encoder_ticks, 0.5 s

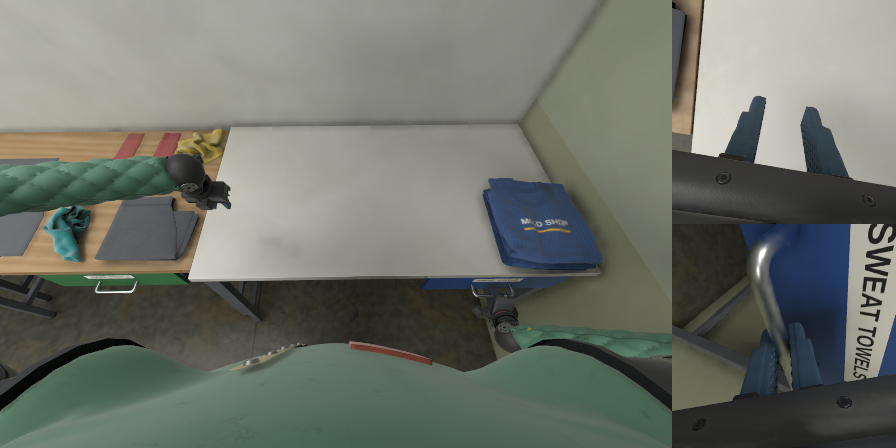R joints 14 69 -87 98 -46 -58 39, 426 -572 706, 79 -26 -56, 58 1 82, 12. L joints 71 69 -103 123 52 -62 66, 611 351 1003, 26 0 -97, 0 -100 0, 33. Torso joints 931. Base. Head 0 58. Camera 128 -1 1675, 52 0 -85, 0 -100 0
2206,2829,1053,3168,1524,1387,2488,12,2858,2828,880,3447,2637,1341,2794,33,931,0,0,2048,2048,2708

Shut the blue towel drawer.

2206,2830,1053,3168,1525,1388,2488,37,2858,2827,880,3446,2637,1341,2794,33,931,0,0,2048,2049,2708
